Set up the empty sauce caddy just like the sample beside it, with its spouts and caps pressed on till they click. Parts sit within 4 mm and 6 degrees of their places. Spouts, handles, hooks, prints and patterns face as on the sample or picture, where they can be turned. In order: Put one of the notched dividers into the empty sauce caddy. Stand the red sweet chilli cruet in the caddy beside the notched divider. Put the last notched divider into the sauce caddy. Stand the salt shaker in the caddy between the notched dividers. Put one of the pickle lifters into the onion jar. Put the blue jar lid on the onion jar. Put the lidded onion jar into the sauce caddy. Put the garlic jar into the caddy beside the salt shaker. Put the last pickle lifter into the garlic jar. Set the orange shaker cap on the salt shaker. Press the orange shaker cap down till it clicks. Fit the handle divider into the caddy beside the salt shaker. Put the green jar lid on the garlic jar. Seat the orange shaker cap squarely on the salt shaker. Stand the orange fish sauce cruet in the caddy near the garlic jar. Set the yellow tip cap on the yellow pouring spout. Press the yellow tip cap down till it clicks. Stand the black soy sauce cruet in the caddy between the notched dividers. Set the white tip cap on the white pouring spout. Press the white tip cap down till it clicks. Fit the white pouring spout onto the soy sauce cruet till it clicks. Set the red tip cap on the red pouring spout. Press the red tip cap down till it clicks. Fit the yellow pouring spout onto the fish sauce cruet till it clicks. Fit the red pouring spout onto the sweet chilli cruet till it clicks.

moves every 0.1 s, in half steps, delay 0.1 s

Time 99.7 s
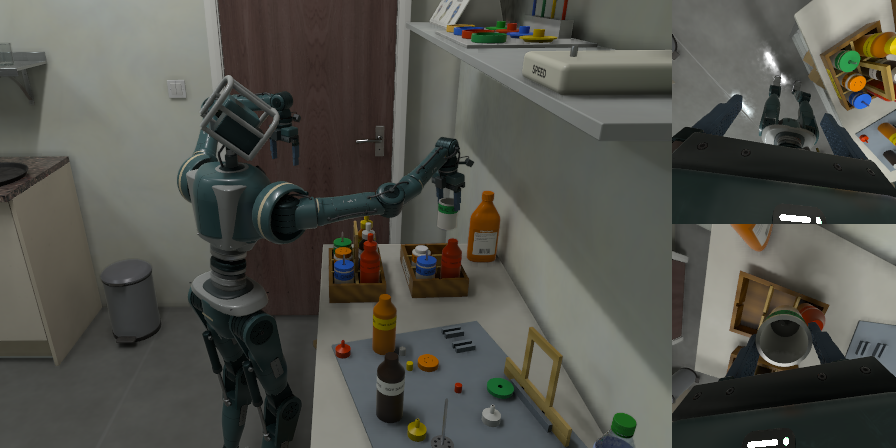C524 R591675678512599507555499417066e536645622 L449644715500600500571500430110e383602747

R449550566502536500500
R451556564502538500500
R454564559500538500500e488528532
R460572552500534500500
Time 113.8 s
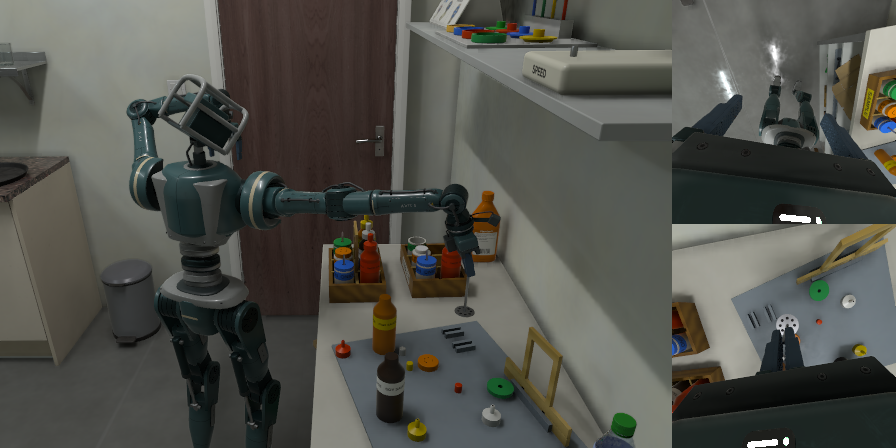C524 R585671554527596502510499400006e501630580 L392644729500600500593500462110e318602733

hold
hold
hold
R499514504
R498528516
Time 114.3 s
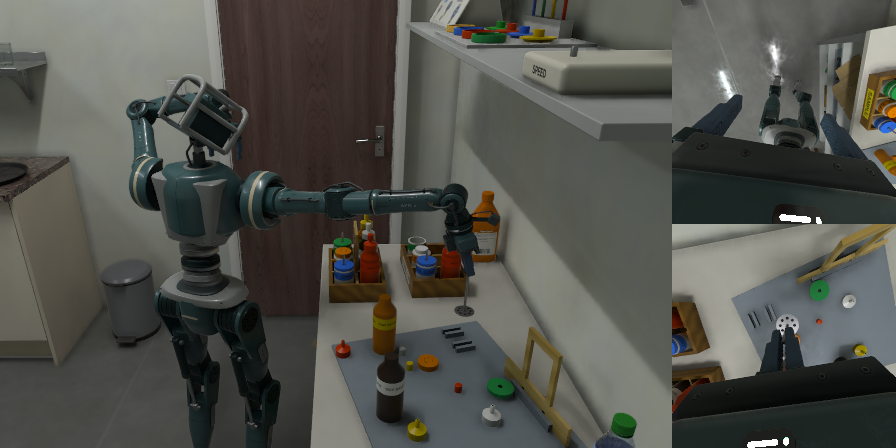C524 R585671554527596502510499401006e501630580 L392644729500600500593500462110e318602733

R497530545500502500500
R493522577500504500500
R490508602500506500500
R490494612500506500500
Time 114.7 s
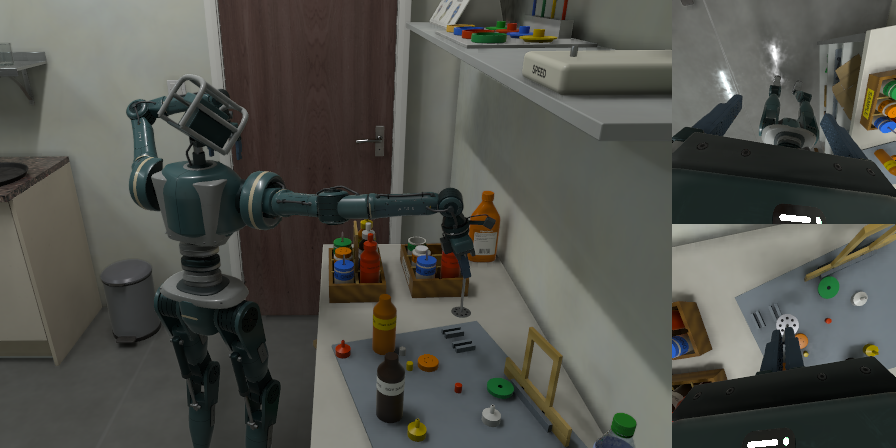C524 R584676566527596501508499400006e493629573 L392644729500600500593500462110e318602733

R492488616502508501500e494470505
R493486614502508501500e502470514
R492486616502508501500
R492486616500510500500
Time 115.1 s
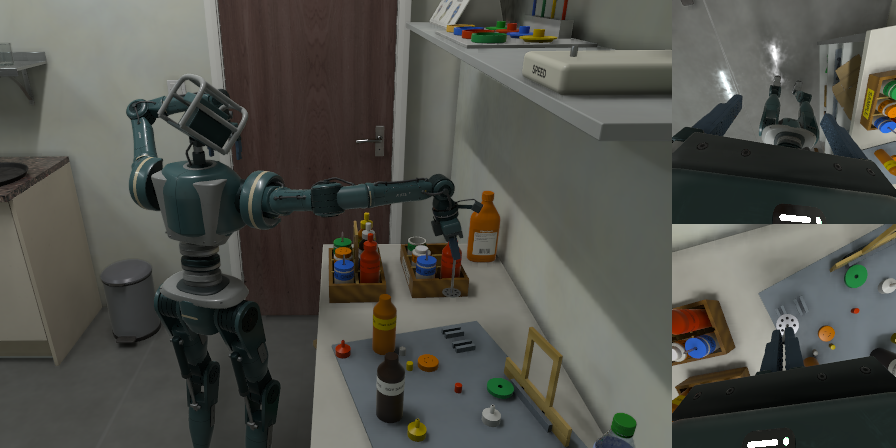C524 R582675587527596500503499400006e492624574 L392644729500600500593500462110e318602733

R493488614500510500500
R493488614501510498500
R491488613501510498500
R490486614503508500500
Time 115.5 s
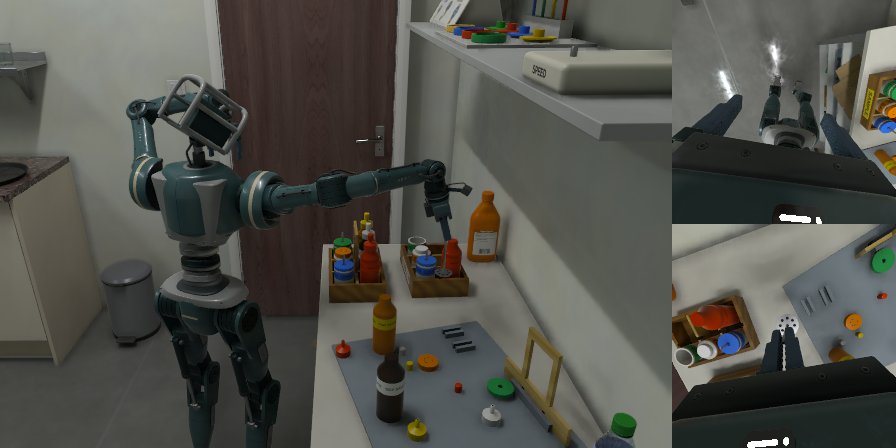C524 R580672615527596497494499400006e498621582 L392644729500600500593500462110e318602733

R491486613502508501500
R493486614500510500500
R492488616501510498500
R493486614501508498500
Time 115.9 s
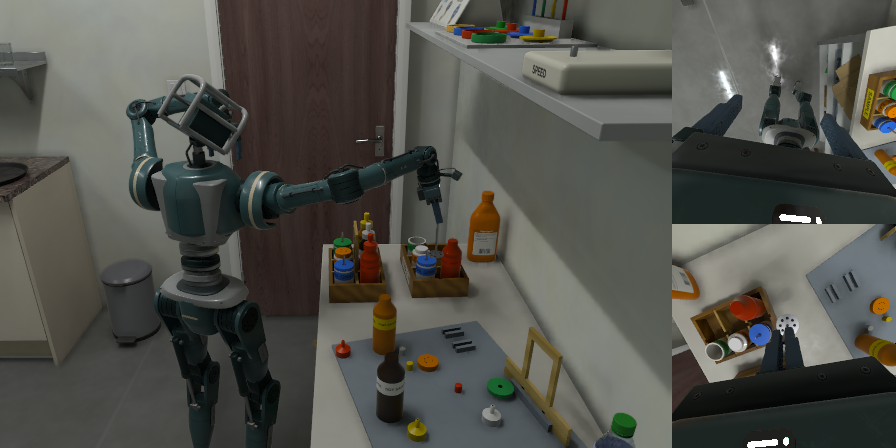C524 R577669639527596495487499401006e507623593 L392644729500600500593500462110e318602733

R492486601501506498500
R492490588501506498500
R493490584501506498500e514470562
R492490591503506500500e503444574
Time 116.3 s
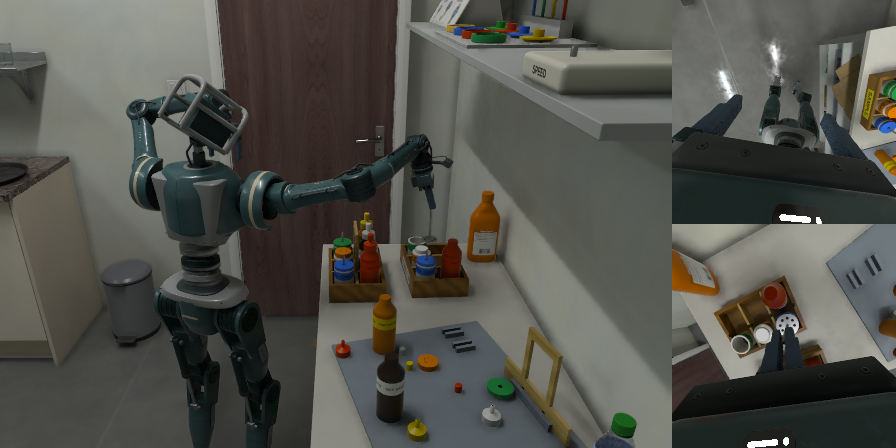C524 R576667658527596494482499402006e513625603 L392644729500600500593500462110e318602733

R490488604503506500500
R489494613502506501500
R488504618500506500500
R487524615501504498500
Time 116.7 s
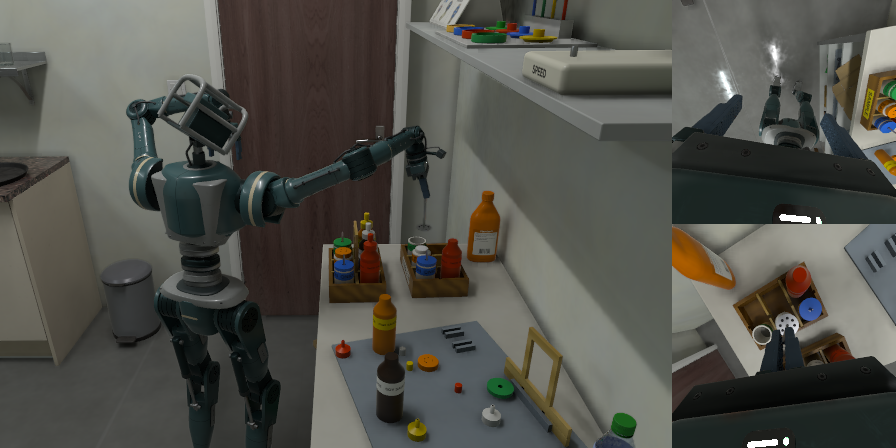C524 R574665677526596493475499403006e514614622 L392644729500600500593500462110e318602733

R489540606503504500500
R493562577
R496578546
R500572520
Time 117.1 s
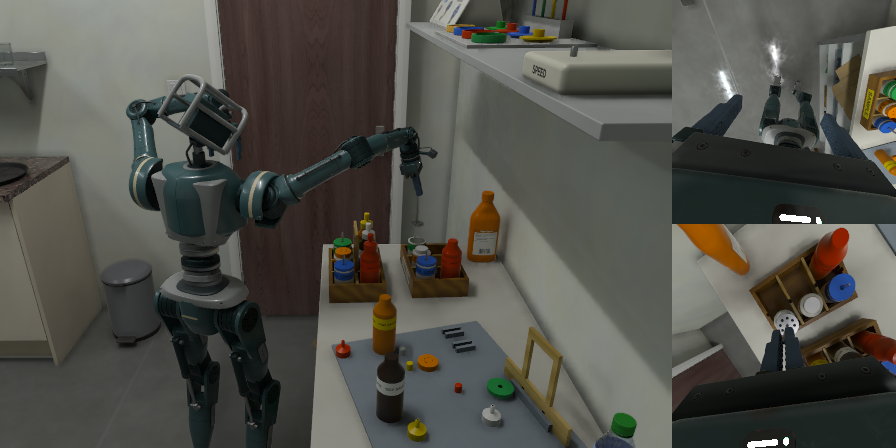C524 R572676699526596492471499404006e514616644 L392644729500600500593500462110e318602733

R500550507
R499524502
hold
R500500500
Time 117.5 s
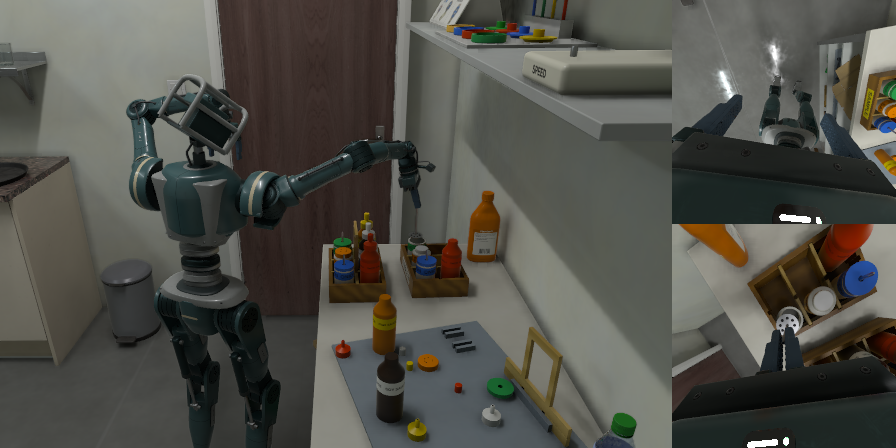C524 R572686701526596492472500404006e515618645 L392644729500600500593500462110e318602733

hold
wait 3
R504498495
R507496490
R508502489
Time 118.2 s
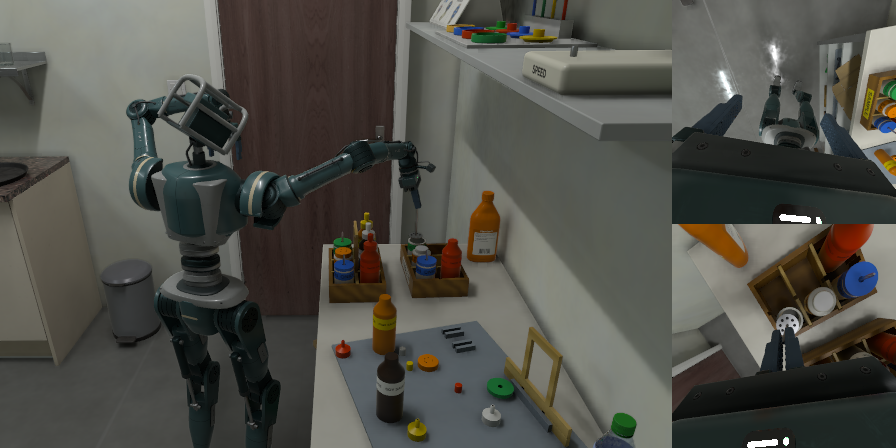C524 R573685700526596492472500404006e515618645 L392644729500600500593500462110e318602733

R507510490
hold
hold
R500500500
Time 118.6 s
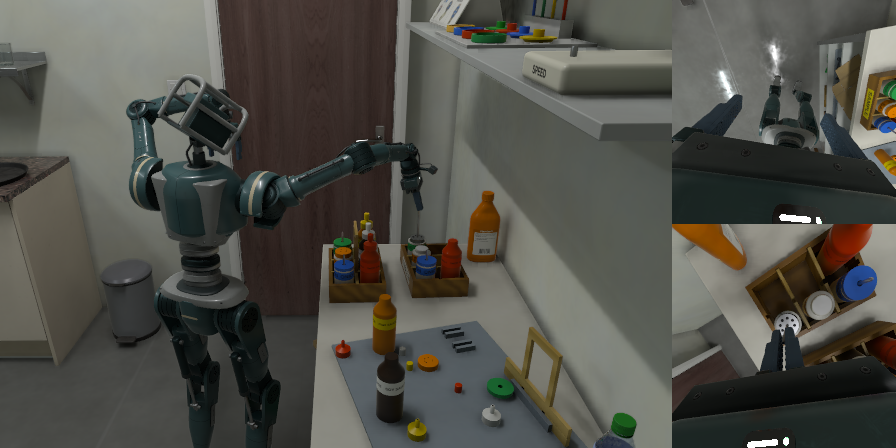C524 R574687698526596492472500404006e515619644 L392644729500600500593500462110e318602733

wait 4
R500504500502500501500
R501514498
R501530498
R500544500
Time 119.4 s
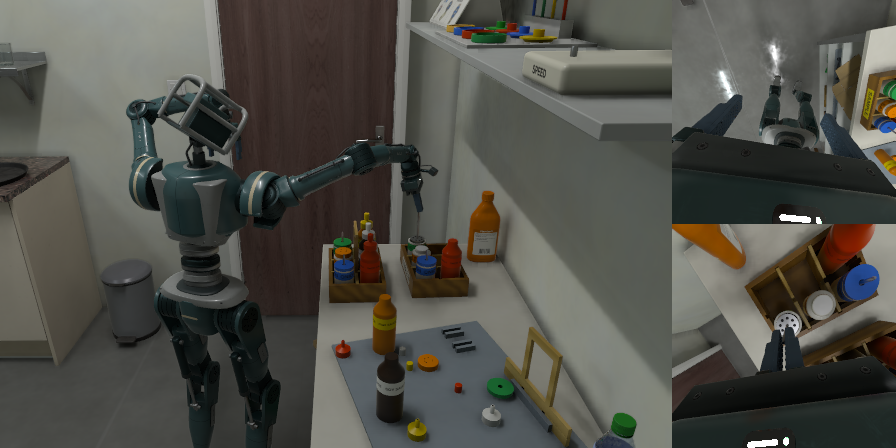C524 R574690698526596493472501404006e516620644 L392644729500600500593500462110e318602733

R499552502
R499558502
R500560500
R500558500
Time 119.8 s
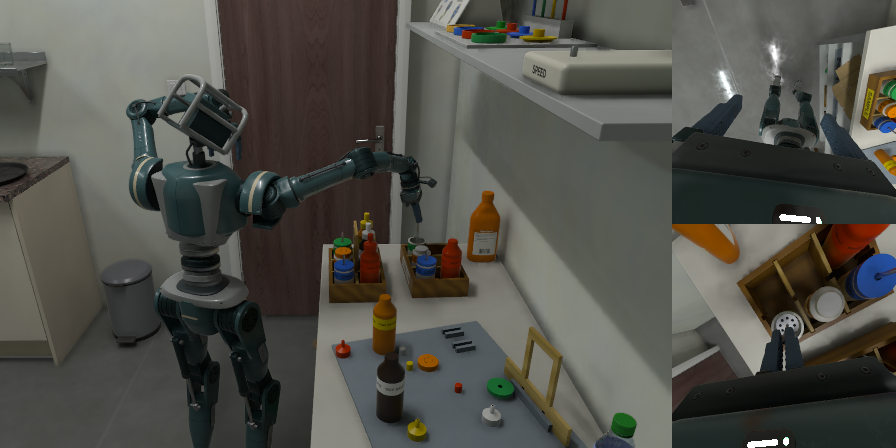C524 R574702698526596493472501404006e517625645 L392644729500600500593500462110e318602733

R500548500
R499536502
R499522502
R500512500
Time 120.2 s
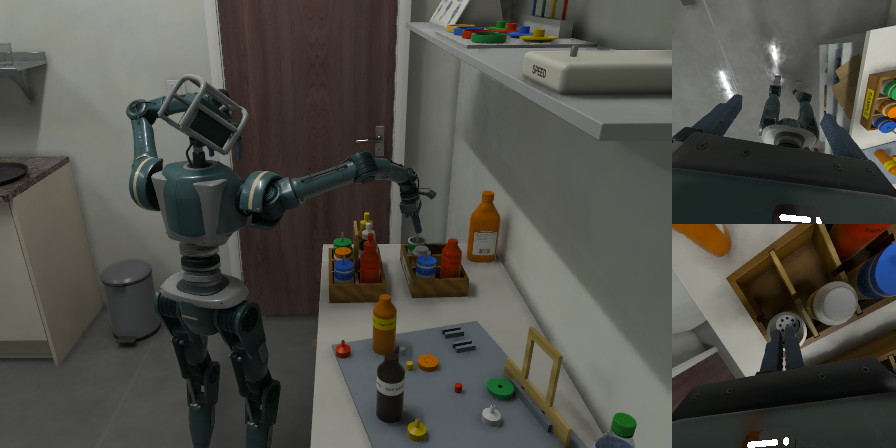C524 R574710698526596493472501404006e518628647 L392644729500600500593500462110e318602733

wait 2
R500500500
hold
R500500500500500500513
hold
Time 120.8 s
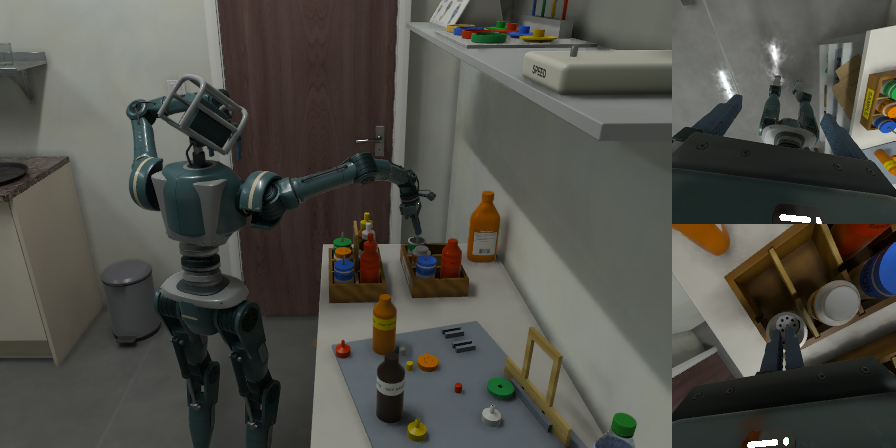C524 R574711698526596493472501404009e518628647 L392644729500600500593500462110e318602733

hold
hold
R500498500
R500486500
R501468498
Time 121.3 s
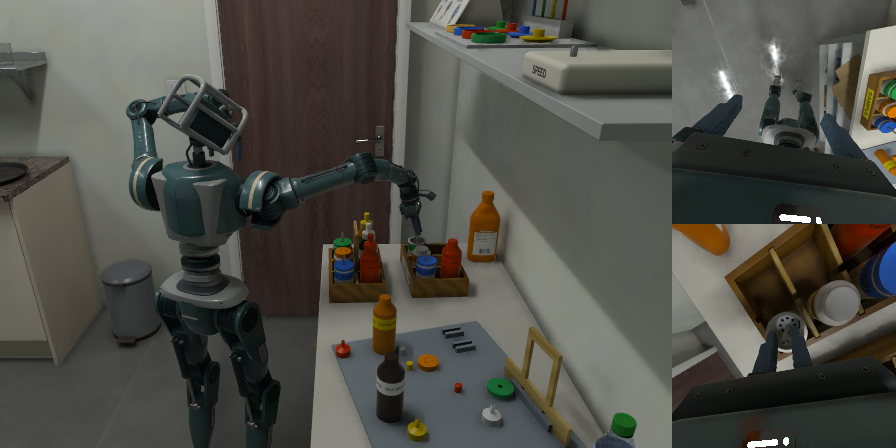C524 R574710698526596493472501404019e518628647 L392644729500600500593500462110e318602733

R500440497
R500422490
R498428466
R498448439499498502500
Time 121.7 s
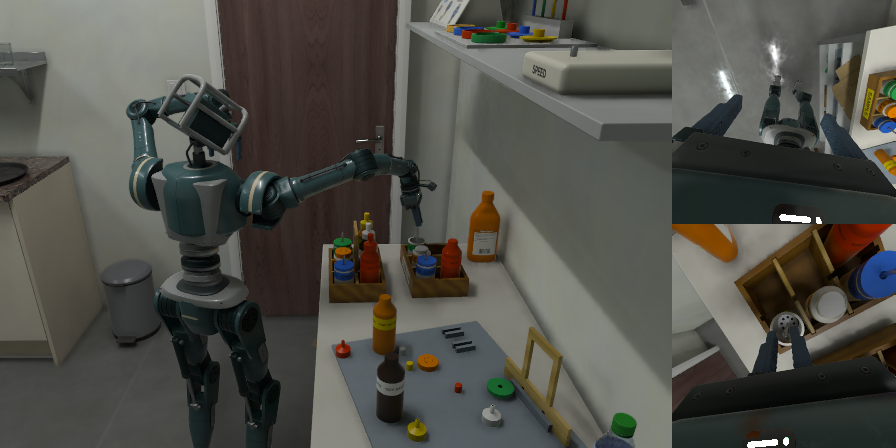C524 R574699698526596493472501404019e517624644 L392644729500600500593500462110e318602733

R498474409500496503500e502492402
R497496396500496503500e503514388
R495508412499494504500
R496508435
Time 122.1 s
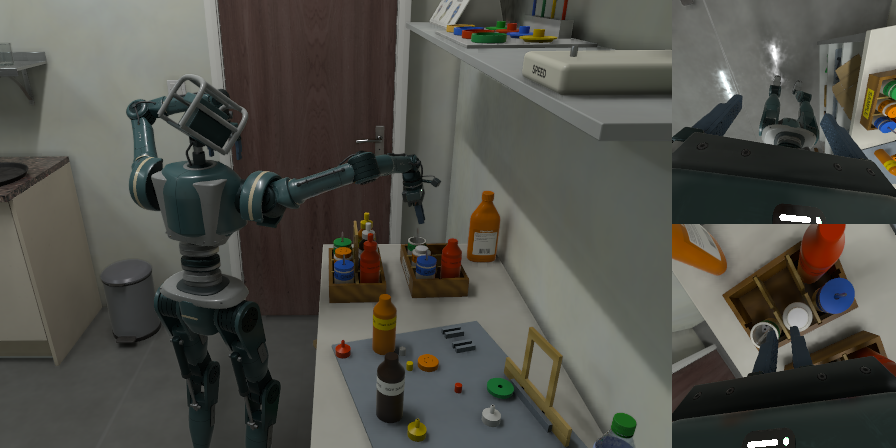C524 R573693678524597495475501403019e518624619 L392644729500600500593500462110e318602733

R498508446500496503500e500550436
R498508446500496503540e498550442
R497510443499496504540e490518453
R497508443499496502540e481482459
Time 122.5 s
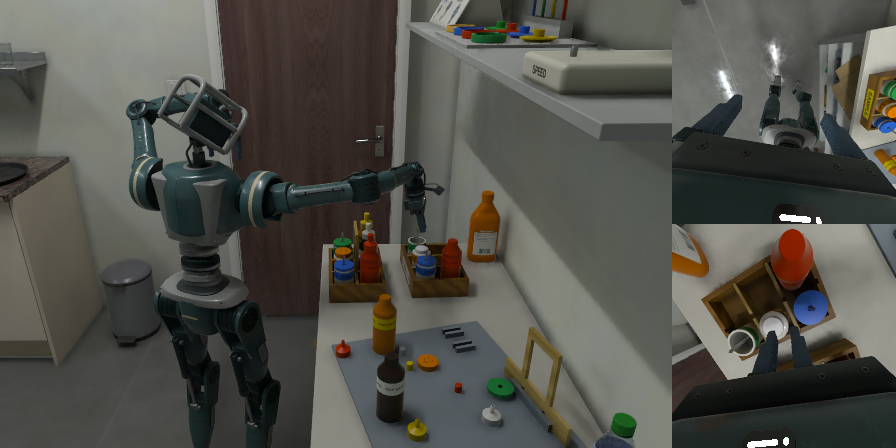C524 R572695667522598496479501402027e517632607 L392644729500600500593500462110e318602733

R496508442500496503540e476464462
R495510436499496504536e474458468
R494514421498494506500e469456465
R491516401500492507500e461452459
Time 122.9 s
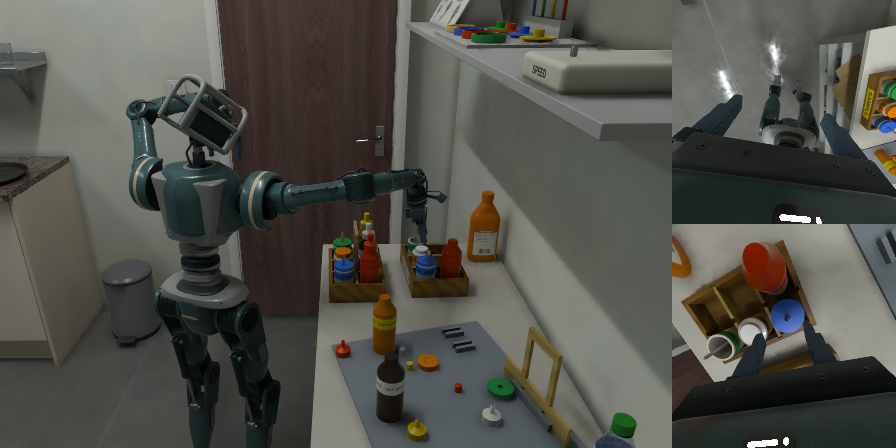C524 R571697657520598497483501401058e513626601 L392644729500600500593500462110e318603733

R490518388502490507500
R490520386502490507500
R489520387500490507500
R490520388498490509500
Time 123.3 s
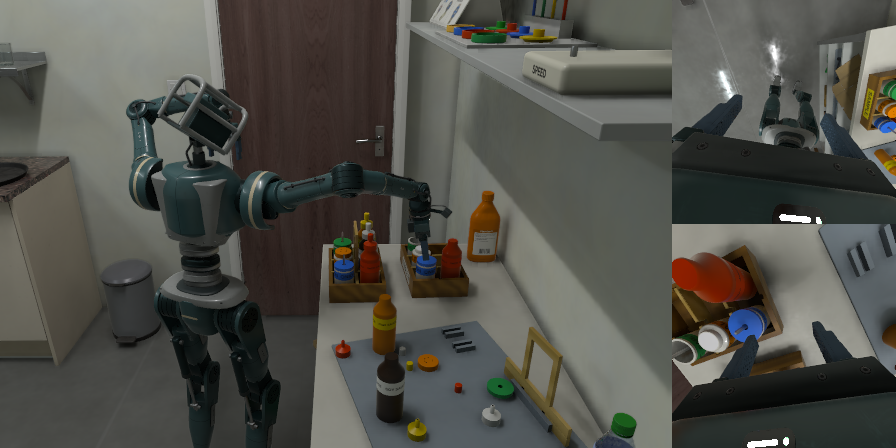C524 R568701632515599500491501400076e502617589 L392644729500600500593500462110e318602733

R490520388500490507500
R490520388500490507500
R488520389500490507500
R489520390500488507500
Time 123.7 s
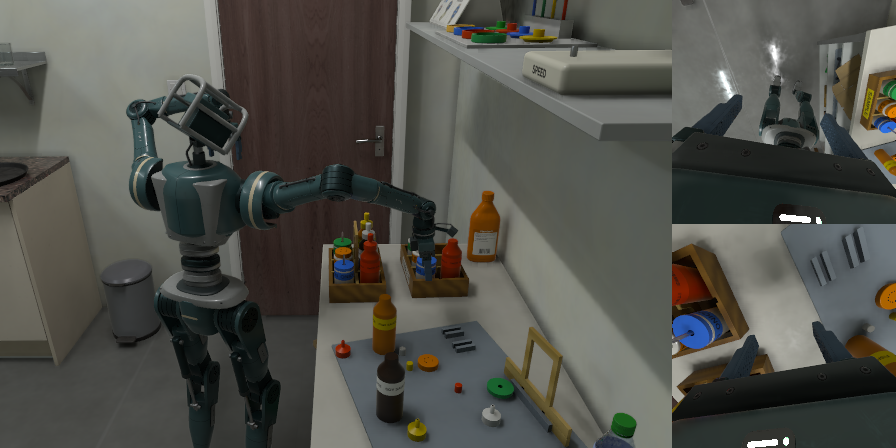C524 R567705611511599501498501400076e497618583 L392644729500600500593500462110e318602733

R489518390498488506500
R489520390498490506500
R488520389498490509500e491522481
R490520388500490507500e496526485
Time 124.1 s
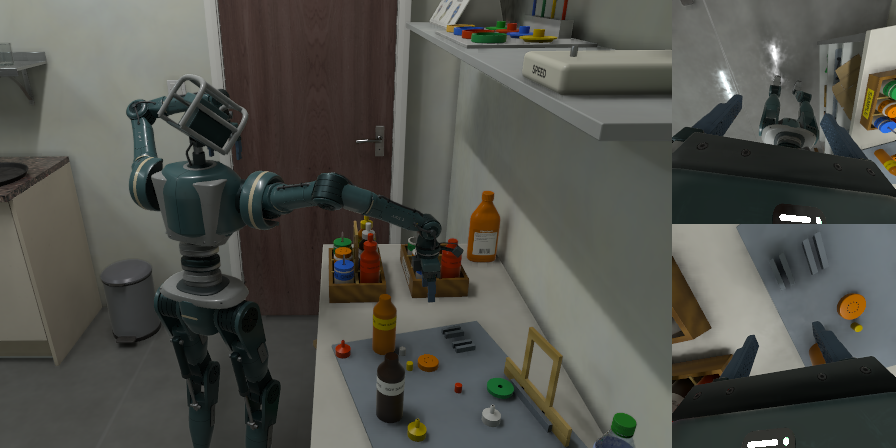C524 R564709584505600501507501400076e493623575 L392644729500600500593500462110e318602733

R489522390498490506500
R490526393498490506500
R491540404
R492556420499496502500
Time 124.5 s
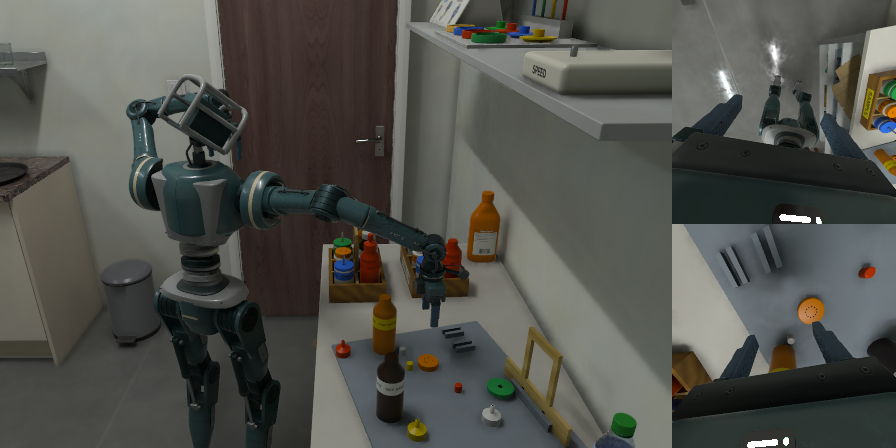C524 R562714560500600501514501401076e493632572 L392644729500600500593500462110e318602733

R495574449499498502500
R498586479
R500574497
R500550500
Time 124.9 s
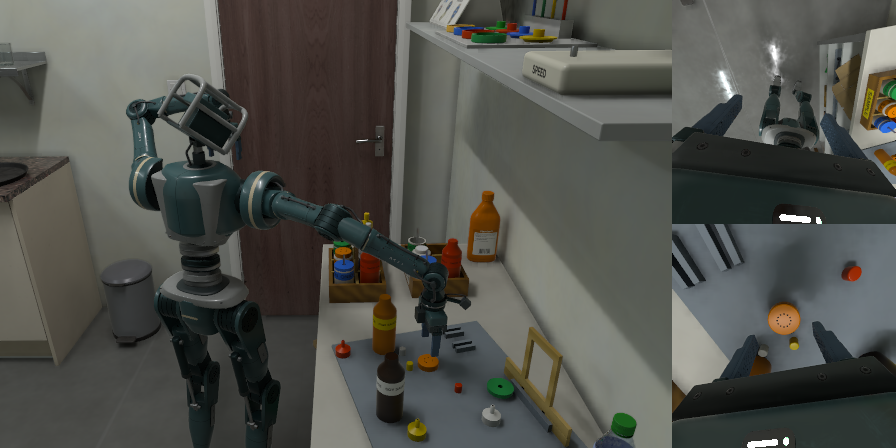C524 R562730551500600501515501401076e496645573 L392644729500600500593500462110e318602733

R500524500
hold
hold
R500500500
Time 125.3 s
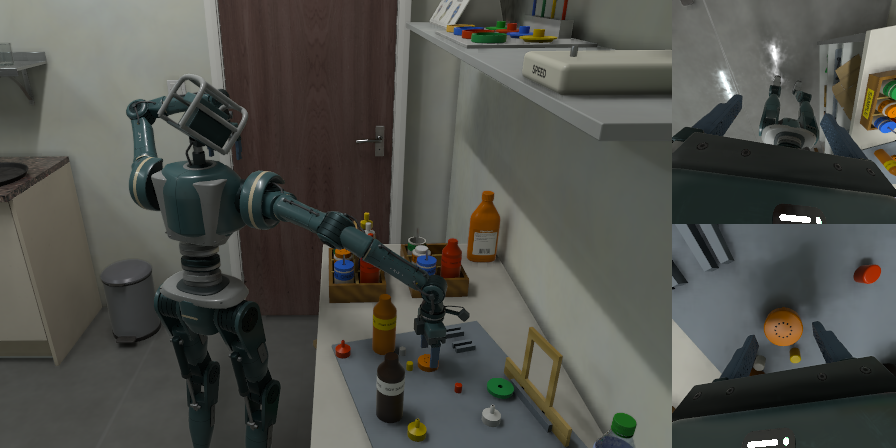C524 R562734551500600500515500401076e497647573 L392644729500600500593500462110e318602733

hold
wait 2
R500512500
R500522503497500500500
R500528503
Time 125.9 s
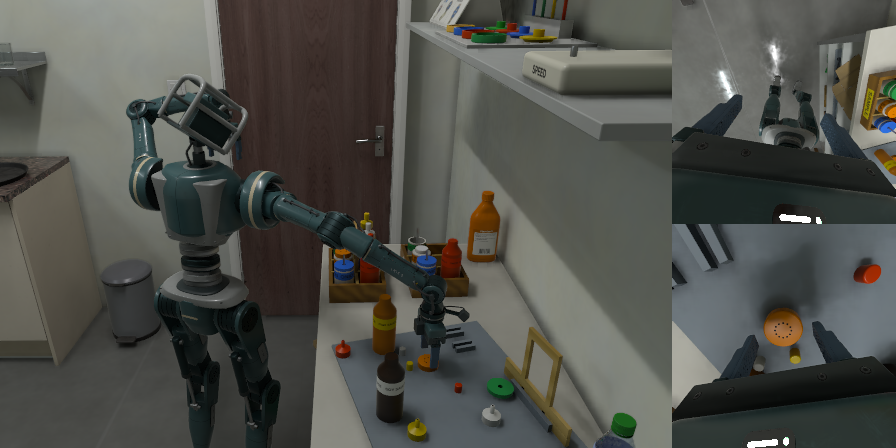C524 R562736551500600500515500401076e497649574 L392644729500600500593500462110e318602733

R499528502
R498520499
R500512500
hold
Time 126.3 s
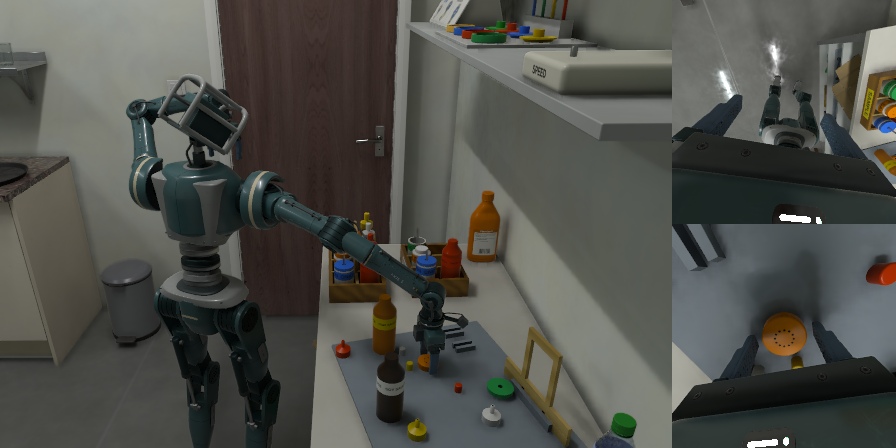C524 R562741551500600499515499401076e498652575 L392644729500600500593500462110e318602733

R500502500
hold
R500500500500500500460
R500500500500500500460
R500500500500500500460
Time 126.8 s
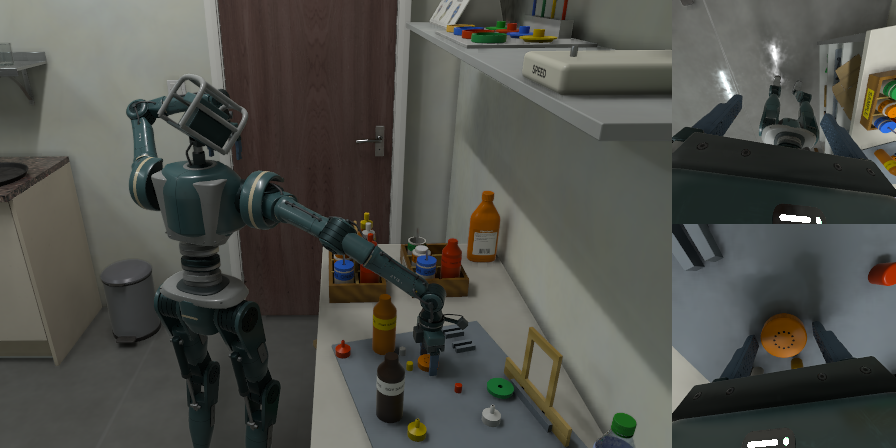C524 R562741551500600499515499401076e498652575 L392644729500600500593500462110e318602733

R500500500500500500460
R500500500500500500460
R500500500500500500490
R500492500500500500490
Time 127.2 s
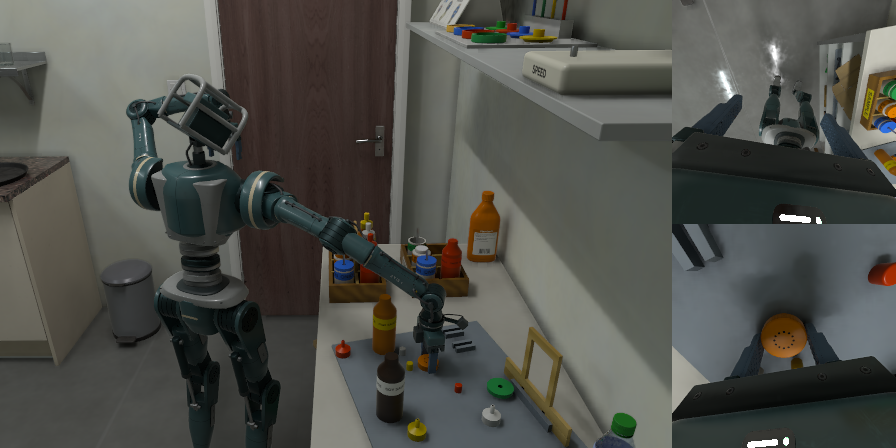C524 R562741551500600499515499401057e498652575 L392644729500600500593500462110e318602733

R500476500500500500490
R500450503
R503420510
R504404528
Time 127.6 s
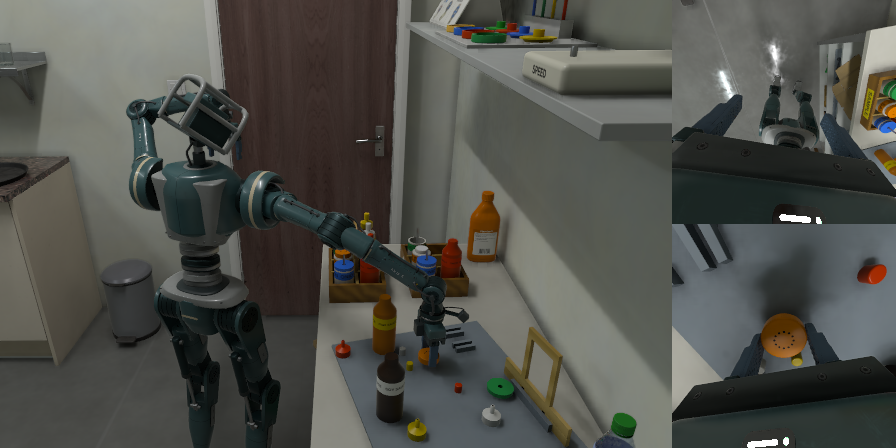C524 R562734552500600499515499401057e497648574 L392644729500600500593500462110e318602733

R507404555500498500500
R510418577
R511434593500496500500
R511450603
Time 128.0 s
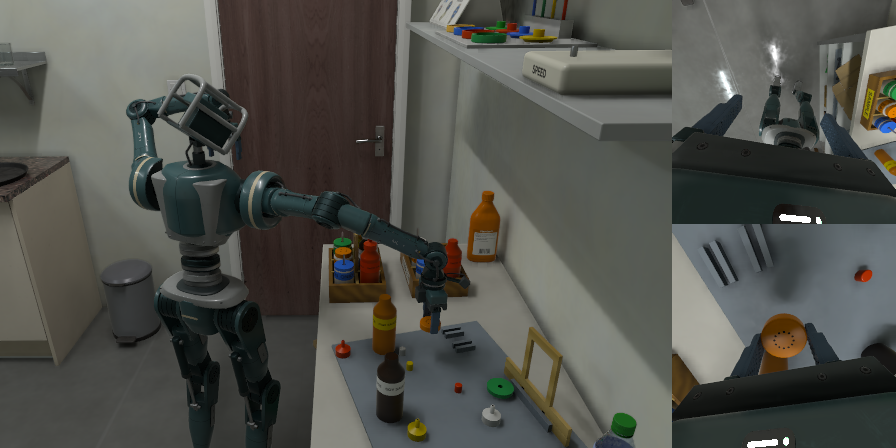C524 R563716565500600498516498401057e494633573 L392644729500600500593500462110e318602733

R512462608502496501500
R512472611
R512478611503496500500
R513482614501496498500
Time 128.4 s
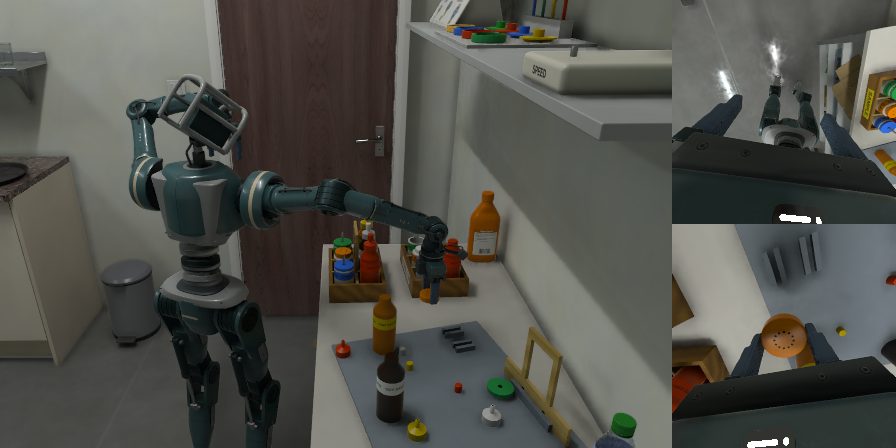C524 R566708591500600499519499402057e496625578 L392644729500600500593500462110e318602733

R511484613500496500500
R511484613
R512484611503496500500
R512484611
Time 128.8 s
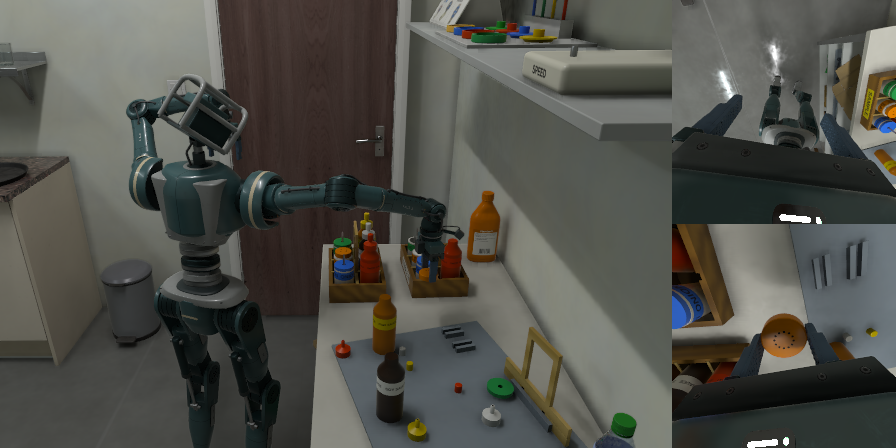C524 R568704615500600500522500402057e503625585 L392644729500600500593500462110e318602733

R512484611500496500500
R514482612500496500500
R514484612500496500500
R512486611501496498500
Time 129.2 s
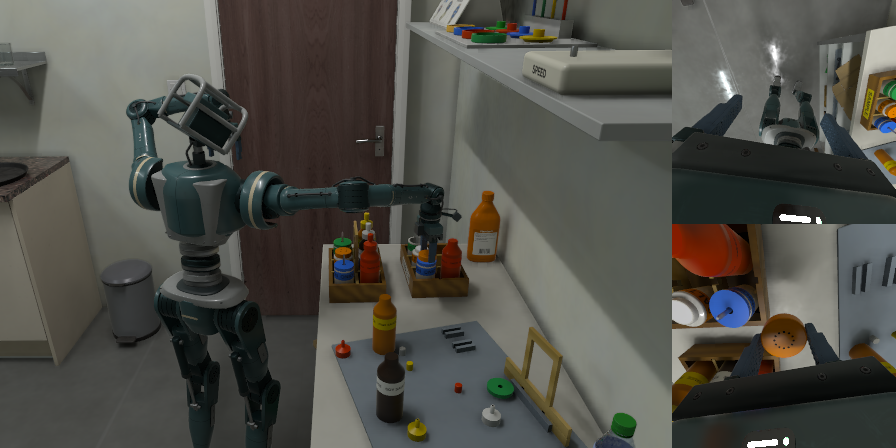C524 R571701640499600499524500403057e511633594 L392644729500600500593500462110e318602733

R511488613
R512496611501498498500
R514510609500496500500
R514530599e522584595
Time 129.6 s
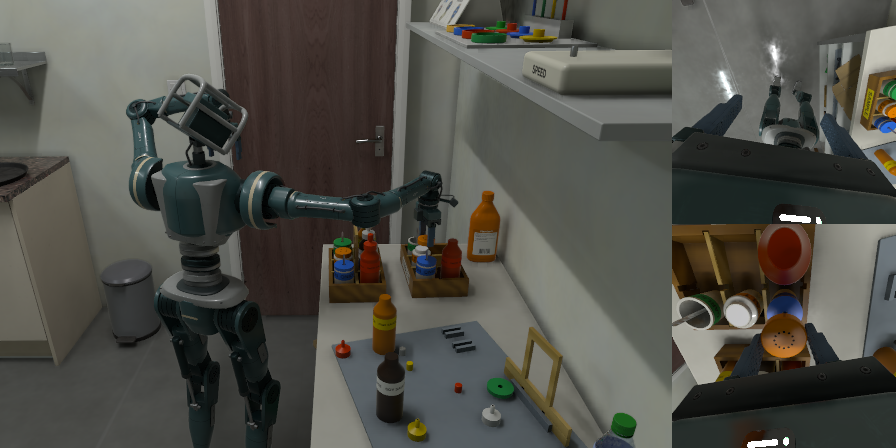C524 R573700664499600500526500404057e520653611 L392644729500600500593500462110e318602733

R509552582
R507554555
R504548525
R502532507
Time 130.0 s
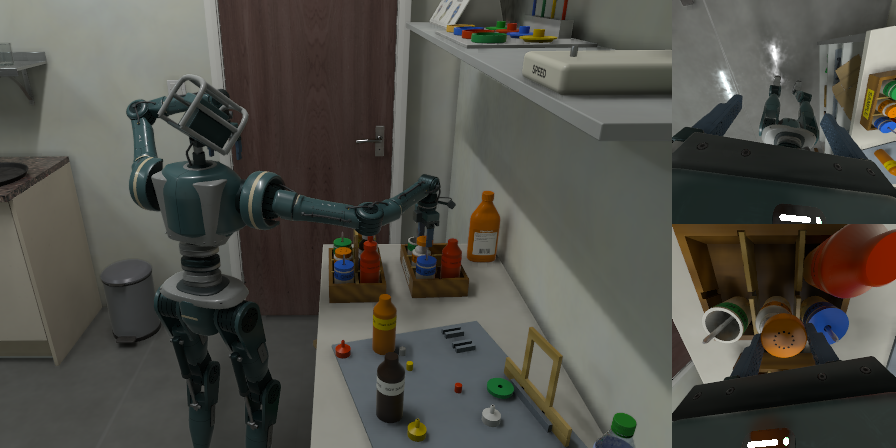C524 R574709676500600500527500404057e521661622 L392644729500600500593500462110e318603733

hold
hold
hold
R500500500502500501500
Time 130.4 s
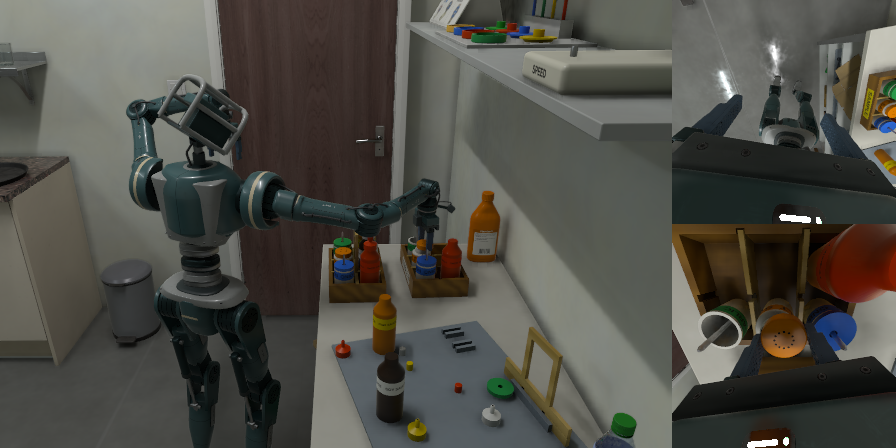C524 R574712676500600500527500404057e521662623 L392644729500600500593500462110e318603733

hold
hold
hold
R495496506
R492494511
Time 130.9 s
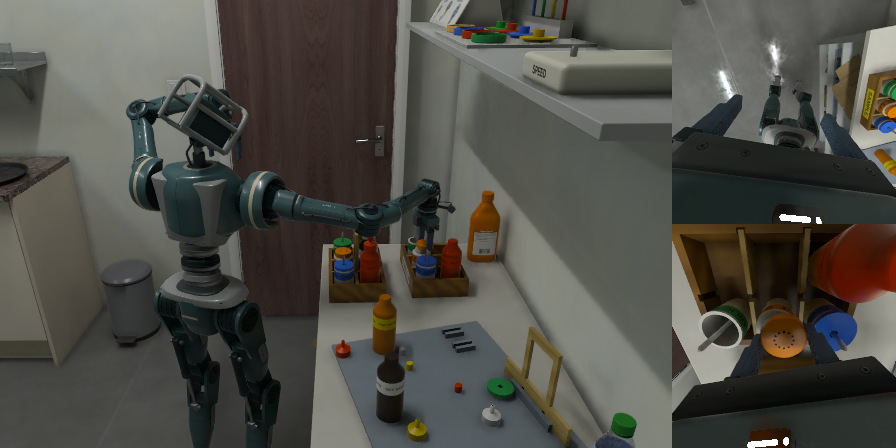C524 R574712676499600500527501404057e521662623 L392644729500600500593500462110e318603733

R491502516
R492510514499500502500
R494510508
hold
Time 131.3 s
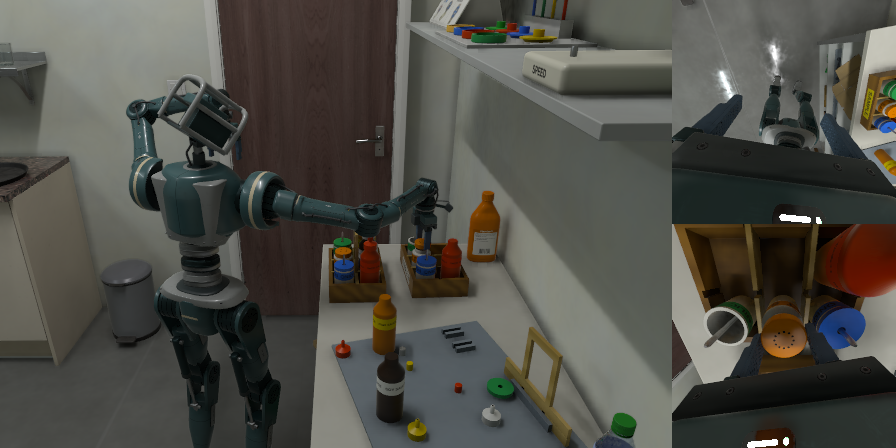C524 R572713679499600500527500404057e521663625 L392644729500600500593500462110e318603733

R500500500
hold
hold
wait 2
R499506502500498500500
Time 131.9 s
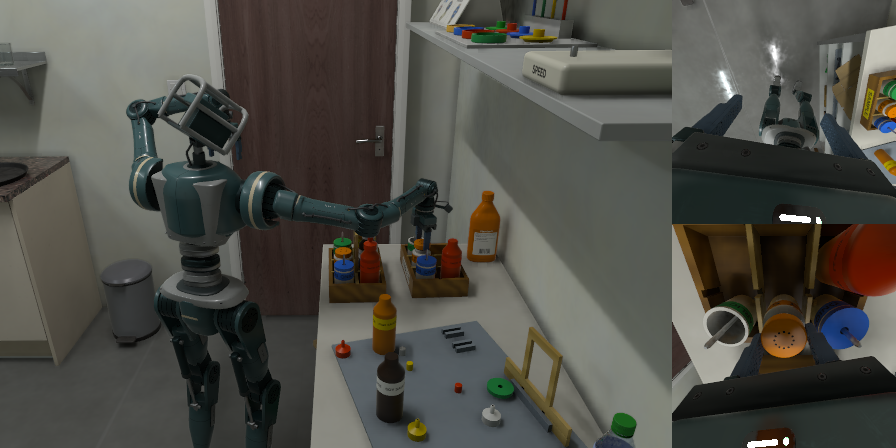C524 R572713679499600500527500404057e521663625 L392644729500600500593500462110e318603733

R499512502499498502500
R500516500
R500518500
R500516500
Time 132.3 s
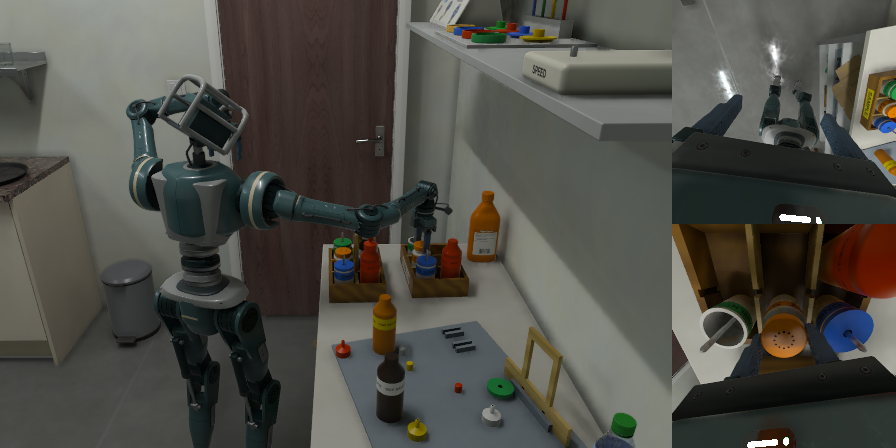C524 R572716680498600499528500404057e521664625 L392644729500600500593500462110e318603733

R500510500
hold
R500502500
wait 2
R500502500500500500510
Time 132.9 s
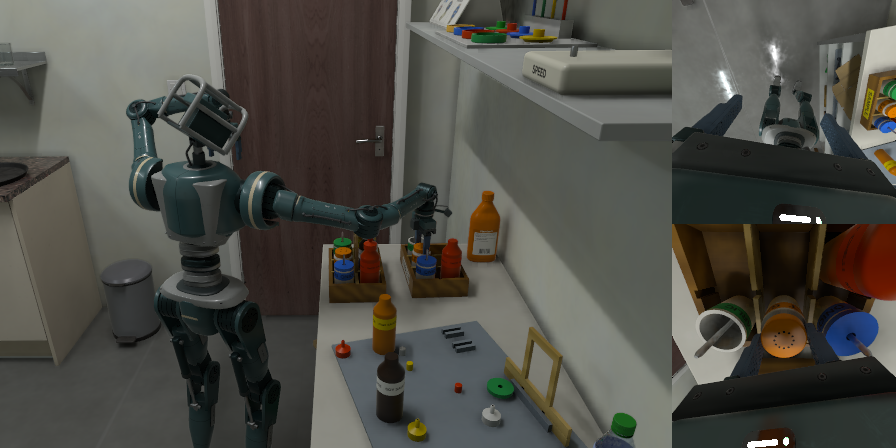C524 R572717680498600499528500404057e521664625 L392644729500600500593500462110e318603733

R500502500500500500508
hold
hold
R500496500
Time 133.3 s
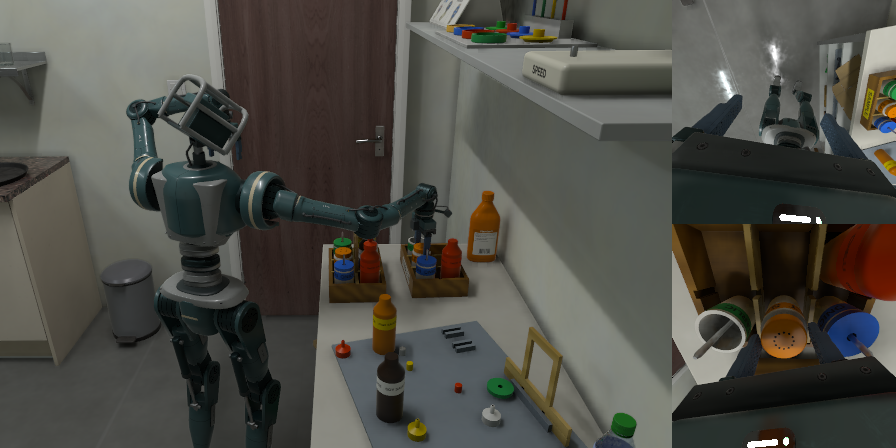C524 R572718680498600499528500404065e521664625 L392644729500600500593500462110e318603733

R500486500
R500480500
R501478498
R500484500
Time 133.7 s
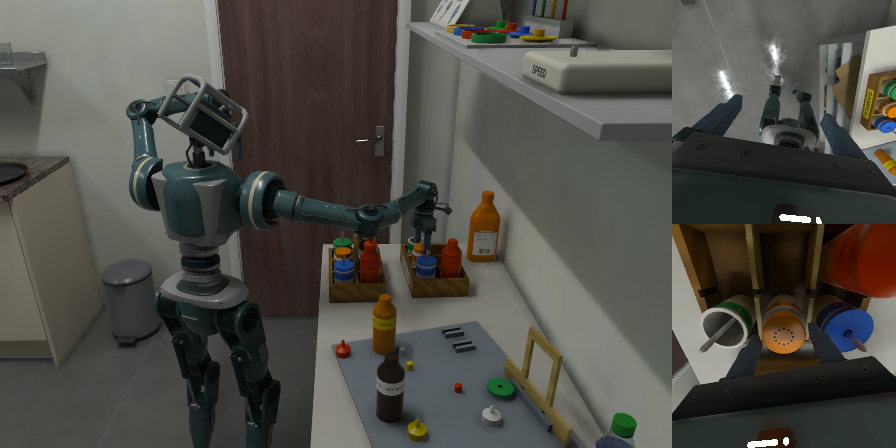C524 R572715680498600499528500404065e521664625 L392644729500600500593500462110e318603733

R500492500
hold
hold
R500500500500500500460
R500500500500500500460
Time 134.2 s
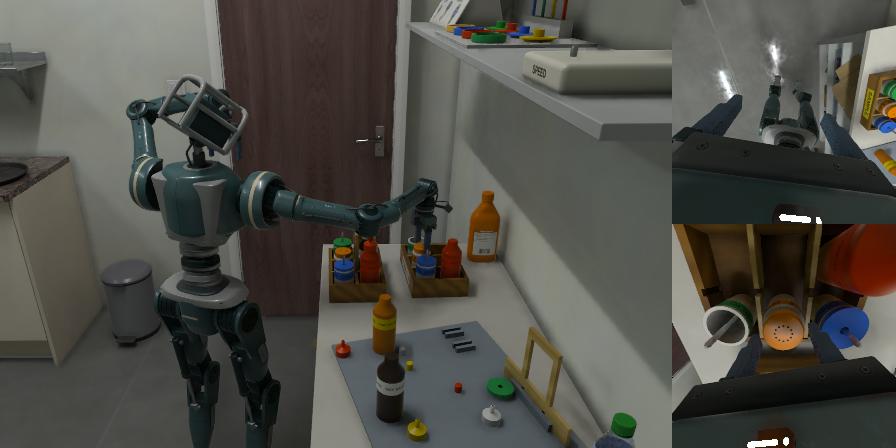C524 R572713680498600499528500404065e521663625 L392644729500600500593500462110e318603733

R500500500500500500460
hold
hold
hold
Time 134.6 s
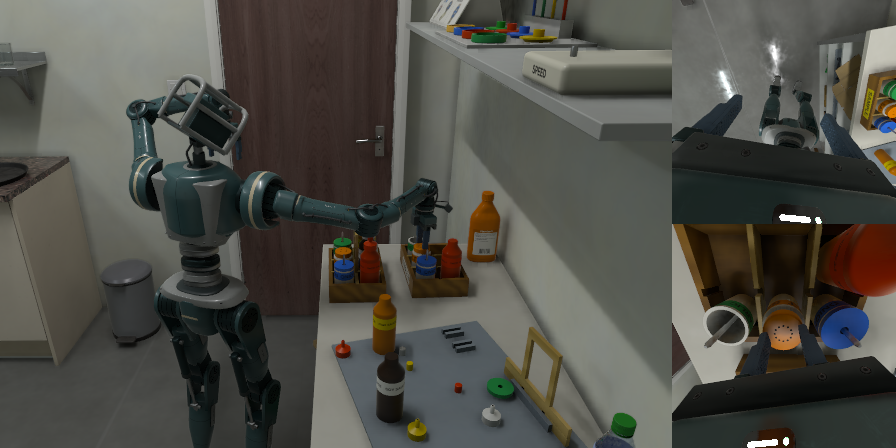C524 R572713680498600499528500404031e521663625 L392644729500600500593500462110e318603733

hold
hold
R500506500
R499514502
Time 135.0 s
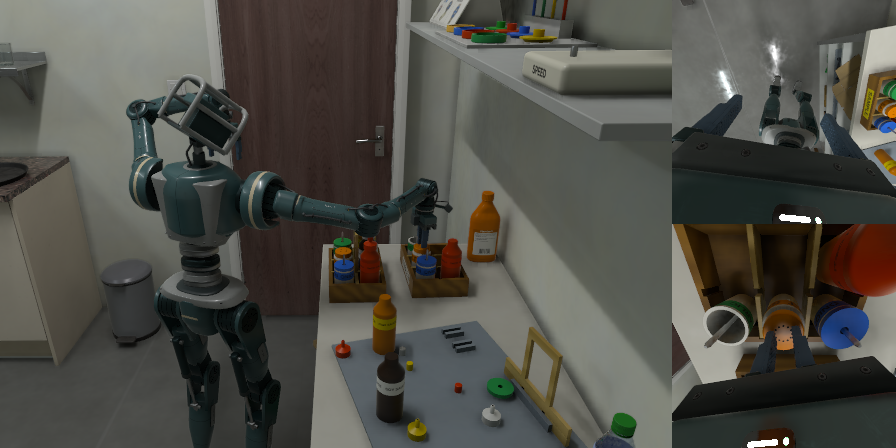C524 R572713679498600499528500404023e521663625 L392644729500600500593500462110e318603733

R497522500499500502500
R497532500
R496544499496498502500
R494550501495498504500
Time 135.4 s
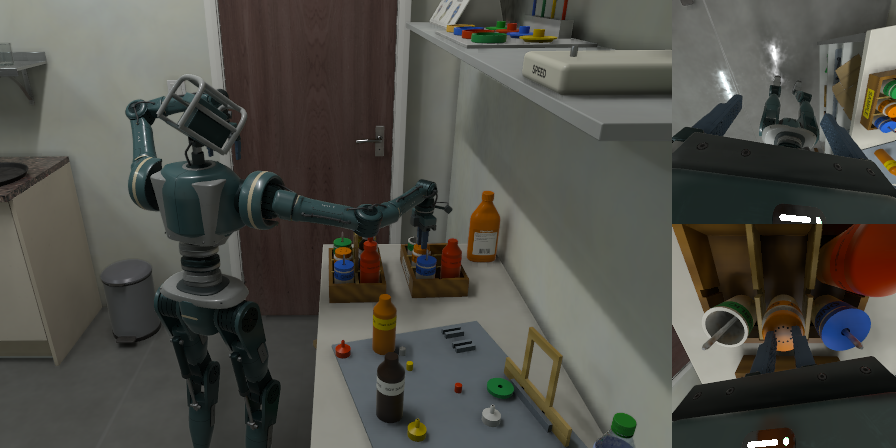C524 R572714679500600500528500404023e521664625 L391644728500600500593500462110e318602733

R494554501
R494556501
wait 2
R494560501
R494562501
